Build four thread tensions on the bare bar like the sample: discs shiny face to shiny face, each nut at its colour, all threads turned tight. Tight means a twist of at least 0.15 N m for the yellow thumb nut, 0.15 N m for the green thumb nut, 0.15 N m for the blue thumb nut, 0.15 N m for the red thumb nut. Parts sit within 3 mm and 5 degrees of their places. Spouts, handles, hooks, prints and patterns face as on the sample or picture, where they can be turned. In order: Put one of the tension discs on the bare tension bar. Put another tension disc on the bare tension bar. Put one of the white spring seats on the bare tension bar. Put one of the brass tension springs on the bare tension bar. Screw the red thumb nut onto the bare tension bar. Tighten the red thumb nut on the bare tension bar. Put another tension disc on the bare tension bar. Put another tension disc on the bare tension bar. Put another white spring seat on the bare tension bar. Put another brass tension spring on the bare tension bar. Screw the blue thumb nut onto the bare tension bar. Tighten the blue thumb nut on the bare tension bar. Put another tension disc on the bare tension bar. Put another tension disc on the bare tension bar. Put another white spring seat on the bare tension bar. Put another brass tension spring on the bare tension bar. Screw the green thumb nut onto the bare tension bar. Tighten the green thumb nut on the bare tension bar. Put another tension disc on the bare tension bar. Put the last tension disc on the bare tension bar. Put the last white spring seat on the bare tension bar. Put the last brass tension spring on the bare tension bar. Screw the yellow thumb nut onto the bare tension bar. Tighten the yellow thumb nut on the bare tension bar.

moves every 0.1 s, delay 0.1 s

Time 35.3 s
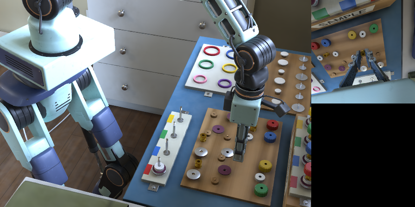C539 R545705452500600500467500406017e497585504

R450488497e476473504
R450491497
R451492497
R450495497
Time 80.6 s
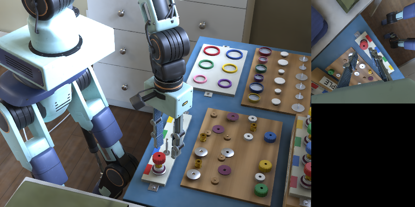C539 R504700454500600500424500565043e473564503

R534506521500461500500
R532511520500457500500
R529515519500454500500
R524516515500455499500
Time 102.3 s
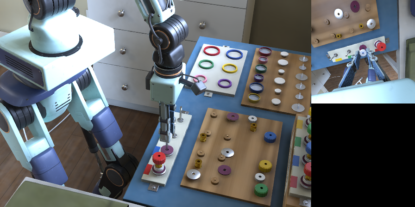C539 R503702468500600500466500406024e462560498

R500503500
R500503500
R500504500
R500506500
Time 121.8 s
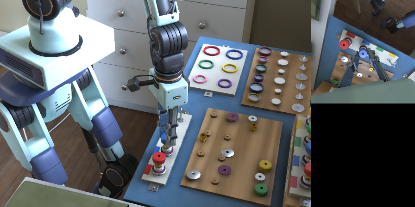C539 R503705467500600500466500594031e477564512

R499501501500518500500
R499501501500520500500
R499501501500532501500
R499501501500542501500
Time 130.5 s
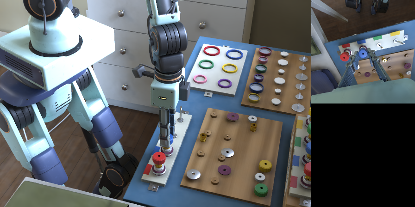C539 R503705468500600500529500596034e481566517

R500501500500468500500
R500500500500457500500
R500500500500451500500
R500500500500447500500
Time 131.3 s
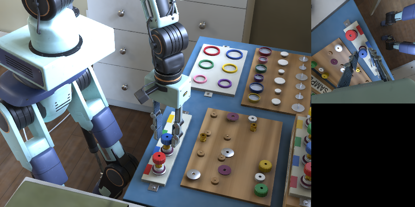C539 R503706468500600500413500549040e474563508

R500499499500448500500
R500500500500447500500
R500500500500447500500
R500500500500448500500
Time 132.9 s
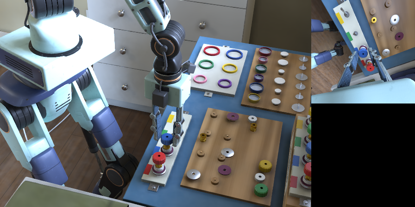C539 R503705468500600500592500461040e455564485

R500500500500447500500
R500500499500447500500
R500500499499447500500
R500501500499447500500
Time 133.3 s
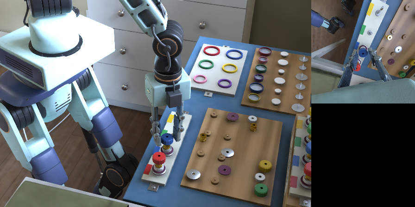C539 R503705468500600500591500540040e450567479

R500500500500448500500
R500500500500457500500
R500500500500468500481
R500500500500484500500
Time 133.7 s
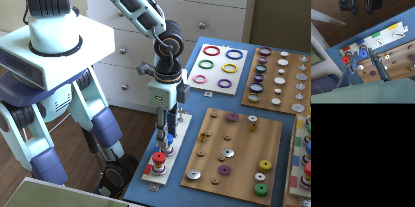C539 R503705468500600500543500590040e444570473

R500500500500499500500
R500500500500515500500
R499500500500529500500
R500501500500541500500
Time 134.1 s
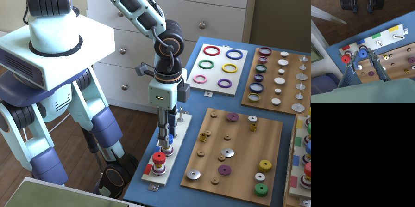C539 R503705468500600500549500587030e444571472

R500501500500548500500
R500501500501552500500
R500501500501553500500
R500501500501552500500
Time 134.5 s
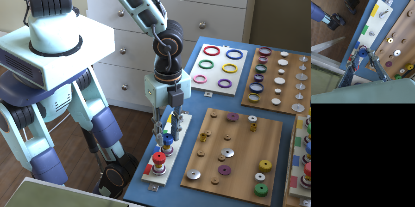C539 R503705468500600500595500532030e449567478

R500501500500552500500
R500501500500552500500
R500501501500552500500
R500501501500552500500
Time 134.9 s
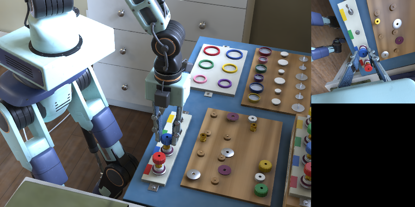C539 R503705468500600500589500454030e454564485

R500501501500552500500
R500501500500552500500
R500501500501553499500
R500501500501552499500
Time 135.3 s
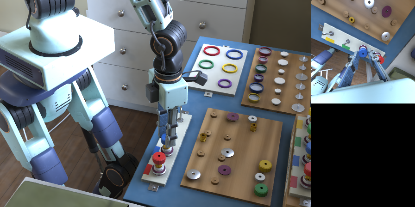C539 R503705468500600500529500404030e459563491

R501501500500550500500
R501501500500537501500
R501501500500524500500
R500501500500519500500
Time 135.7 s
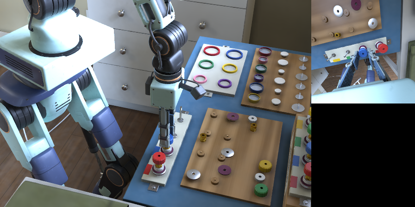C539 R503705468500600500466500406030e463562496

R500501500500517500500
R500501500500517500500
R500501500500519500500
R500502500501532500500
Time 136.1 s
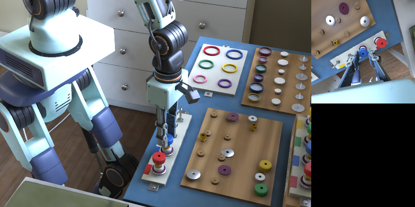C539 R503705468500600500441500419030e465562498

R500502500501544500500
R500502500500550500500
R500502500500552500500
R500502500500553500500
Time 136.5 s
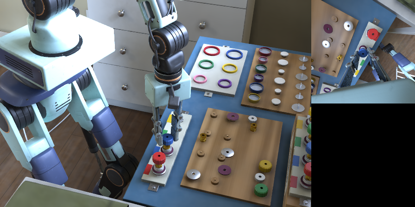C539 R503705468500600500404500473030e469562502

R500502500501552500500
R499502500501552500500
R499502500500552500500
R499502500500552500500
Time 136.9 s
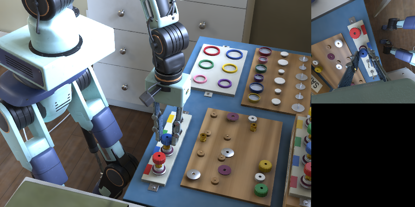C539 R503705468500600501414500551030e473563507

R499502500500552500500
R499502500500552500500
R499502501500553501500
R498502501500552501500
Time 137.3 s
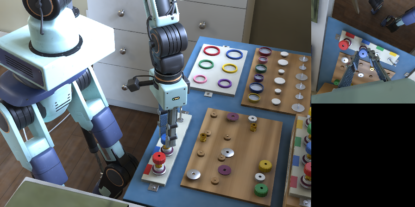C539 R503705467501600500476500597030e478564512

R498502501500549501500
R498502501500530501500
hold
hold
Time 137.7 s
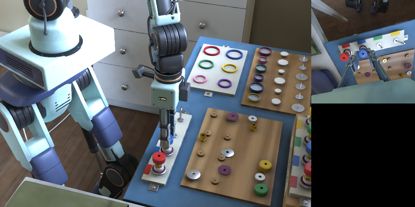C539 R503705467501600500532500595030e482566518

hold
R500500500500500500500
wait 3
R499501501500496500510
R499502501500492501509
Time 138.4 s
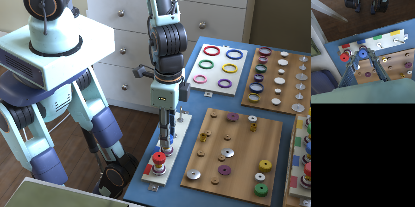C539 R503705467501600500533500594030e482566518

R498502501500480501500
R498502501500468500500
R498502501500457500500
R498502501500449500500
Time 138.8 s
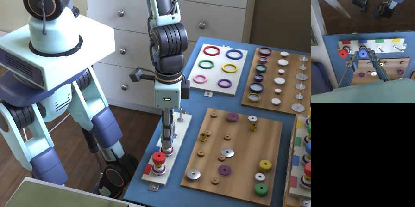C539 R503705467501600500505500600030e481565516

R500501500500446500500
R500500500500447500500
R501500500500447500500
R500500500500447500500
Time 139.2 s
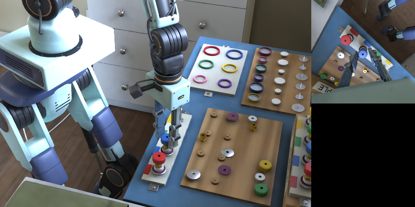C539 R503706468500600500432500573039e476564510

R500499499499447500500
R500499500500447500500
R500500500500447500500
R500500499500447500500
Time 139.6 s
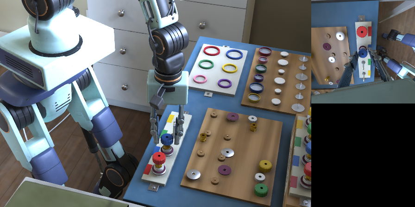C539 R503706468500600500400500500039e471563504

R500500500500447500500
R500500500500447500500
R500500500500447500500
R500500500500447500500
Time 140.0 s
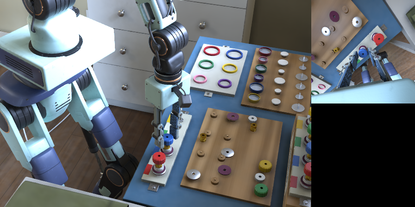C539 R503706468500600500431500428039e466562499

R500500500500448500500
R500500500500447500500
R500500500500447500500
R500500500500448500500
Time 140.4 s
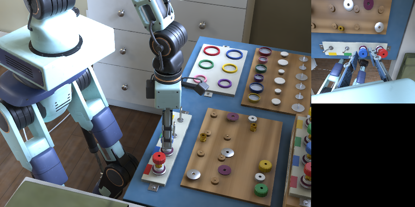C539 R503706468500600500506500400039e462563493

R500500500500447500500
R500500500499447500500
R500500500499447500500
R500500500500447500500
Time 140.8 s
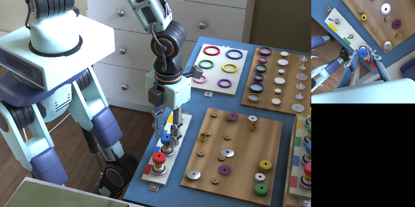C539 R503706468500600500576500435039e457564487

R500500499500447500500
R500500499500447500500
R500500500500447500500
R500500500500448500500
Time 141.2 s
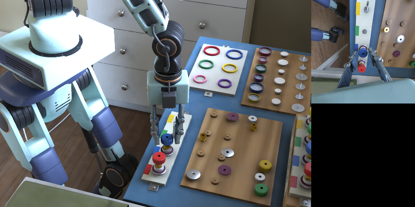C539 R503706468500600500599500512039e451566481

R500500500499447500500
R500500500499448500500
R500500500500457500500
R500500500500469500481
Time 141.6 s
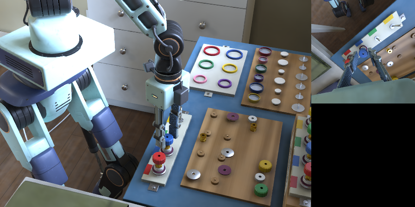C539 R503706468500600500560500580039e446569475

R500501500500484500500
R500501500500499500500
R500500499500515500500
R500501499500528500500
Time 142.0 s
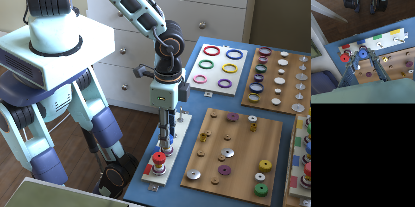C539 R503706468500600500536500593031e444571472

R500501500500541500500
R500501500501550500500
R500501500501552500500
R500501500501552500500
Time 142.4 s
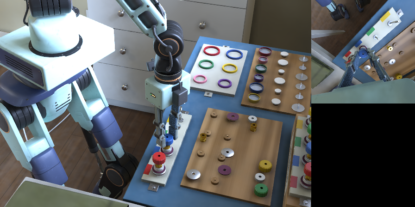C539 R503706468500600500581500558031e448568477

R500501500500553500500
R500501500500553500500
R500501500500553499500
R500501500500552499500
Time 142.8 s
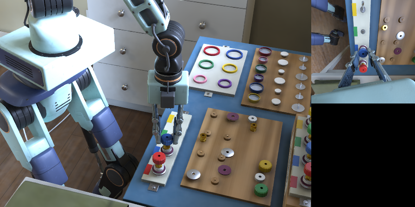C539 R503706468500600500598500483031e454565483

R500501500500551500500
R500501500500549500500
R500501500500538500500
R500501500500524500500
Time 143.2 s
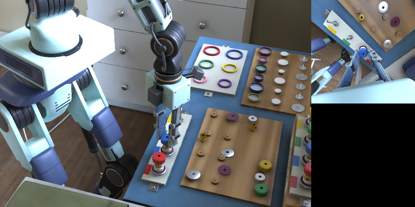C539 R503706468500600500557500418031e458563489

R500501500500518500500
R500501500500517500500
R500501500500517500500
R500501500500519500500
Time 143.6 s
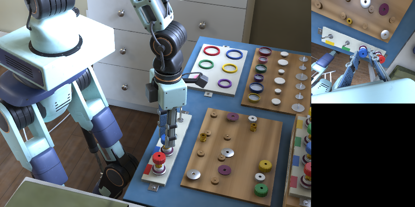C539 R503706468500600500527500404031e461563492

R500501500500531500500
R500501500501545500500
R500502500501551500500
R500502500500552500500
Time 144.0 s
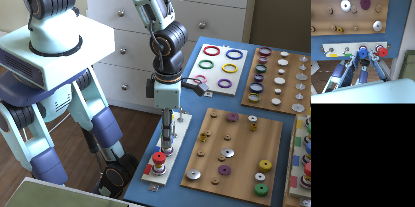C539 R503706468500600500480500402031e463562495

R500502500500551500500
R500502500500549500500
R500502500500537500500
R500502500500525500500
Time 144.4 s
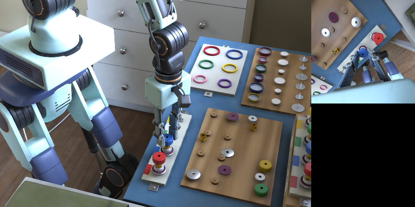C539 R503706468500600500417500445031e468562500

R500502500500519500500
R500502500500517499500
R500502500500516499500
R500502500501519500500
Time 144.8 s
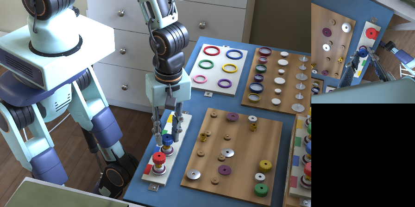C539 R503706468500600500403500476031e470562503

R500502500501531500500
R499502500500545500500
R499502500500551500500
R499502500500552500500
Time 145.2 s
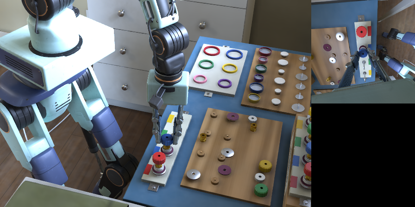C539 R503706468500600500403500523031e473563506

R499502500500552500500
R499502501500552500500
R499502501500552500500
R499502501500552500500
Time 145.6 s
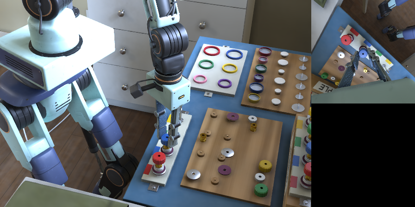C539 R503706467500600500449500586031e477564511

R499503501500553500500
R499503501500549501500
R499502501500530501500
R499502501500509501500
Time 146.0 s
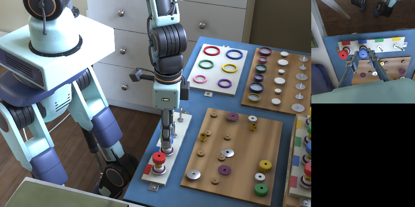C539 R503706467501600500524500597031e482566518

hold
hold
R499502501501497500510
R499502501501492500509
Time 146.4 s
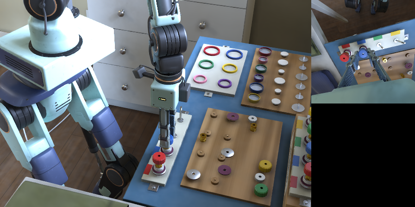C539 R503706467500600500532500595031e483567519

R499502501500479501500
R499501501499467501500
R500500500500457500500
R500500500500449500500
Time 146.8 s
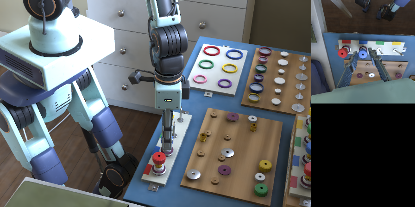C539 R503706468500600500495500600040e482566516

R500500499500447500500
R500500500500445500500
R500500500500446500500
R500499500500446500500
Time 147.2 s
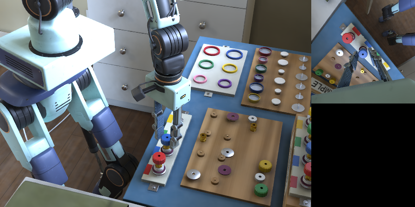C539 R503706468500600500423500564040e476564510

R500500500500446500500
R500500500500446500500
R500500500500447500500
R500500500500446500500
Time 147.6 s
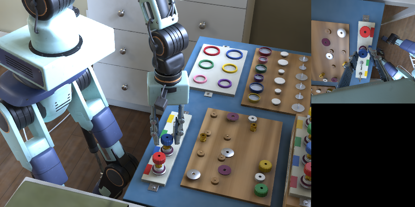C539 R503706468500600500401500487040e471563504

R500500500500446500500
R500500500500445500500
R500500500500446500500
R500500500500447500500
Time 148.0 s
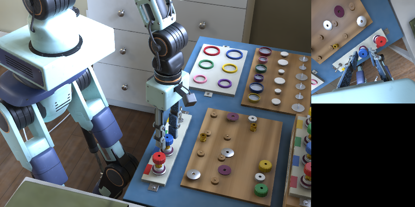C539 R503706468500600500443500418040e466562498

R500500500500446500500
R500500500500446500500
R500500500499446500500
R500500499499446500500
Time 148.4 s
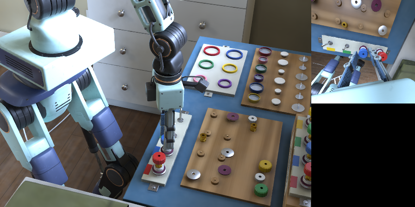C539 R503706468500600500522500402040e462563492

R500500500500445500500
R500500500500448500500
R500500500500457500500
R500500500500469500481
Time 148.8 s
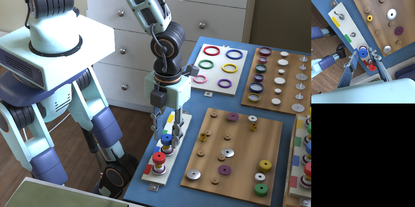C539 R503706468500600500585500448040e457564487

R500500500500484500500
R500500500500499500500
R500500500500515500500
R500500500500528500500
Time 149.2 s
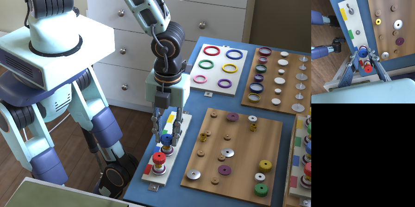C539 R503706468500600500593500462031e455565485

R500500500500537500500
R500500500500544500500
R500500500500546500500
R500500500500546500500
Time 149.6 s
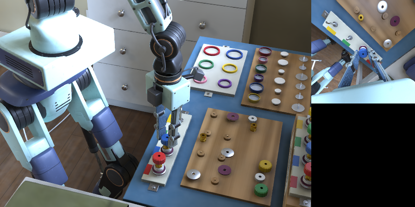C539 R503706468500600500556500417030e458564489

R500500500501547500500
R500501500501547500500
R500501500500546500500
R500501500501546500500
